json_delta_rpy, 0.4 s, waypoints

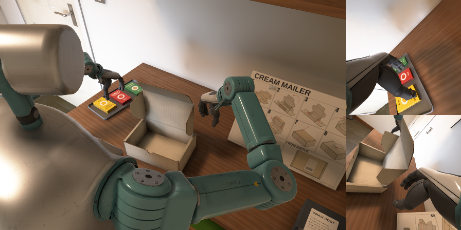R 526 -164 193, 0 0 -100, 52 85 0, 45, tips 15 17 124, 21 77 126, 4 77 125. L 556 307 117, -3 1 -100, -100 9 3, 73, tips 15 -3 124, 21 -90 126, 4 -90 125. Base. Camera -127 -419 847, 63 39 -68, 50 -86 -3

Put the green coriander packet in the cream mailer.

{"right": {"position": {"x": 0.1, "y": 0.1, "z": -0.2}, "rotation": {"roll": 0.1, "pitch": 0.0, "yaw": 0.0}, "grip": 0.46, "thumb": {"thumb_x": 0.2, "thumb_y": -0.3, "thumb_z": -0.1}, "index": {"index_x": -0.1, "index_y": -0.4, "index_z": -0.1}, "middle": {"middle_x": 0.1, "middle_y": -0.7, "middle_z": 0.1}}, "left": {"position": {"x": 76.9, "y": 60.5, "z": -6.5}, "rotation": {"roll": -0.6, "pitch": -1.6, "yaw": 8.6}, "thumb": {"thumb_x": 0.1, "thumb_y": -0.5, "thumb_z": 0.0}, "index": {"index_x": 0.1, "index_y": -0.4, "index_z": -0.3}, "middle": {"middle_x": 0.0, "middle_y": 0.2, "middle_z": 0.0}}, "base": {"forward": 0.0, "left": 0.1, "turn_left": 0.0}}
